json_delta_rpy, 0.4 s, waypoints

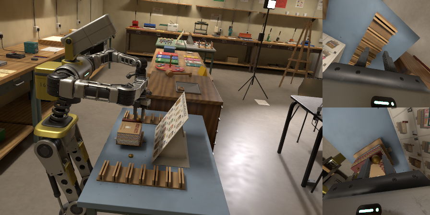R 390 75 125, 0 0 -100, 95 -32 0, 34. L 360 345 173, 0 0 -100, -36 93 0, 40. Base. Camera 507 -1380 742, 0 94 -35, 99 3 10

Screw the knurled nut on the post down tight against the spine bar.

{"right": {"position": {"x": -0.1, "y": -0.2, "z": 0.1}, "rotation": {"roll": 0.0, "pitch": 0.0, "yaw": -41.1}, "grip": 0.00}, "left": {"position": {"x": 0.5, "y": -0.6, "z": -0.6}, "rotation": {"roll": -0.1, "pitch": 0.1, "yaw": -0.5}}}
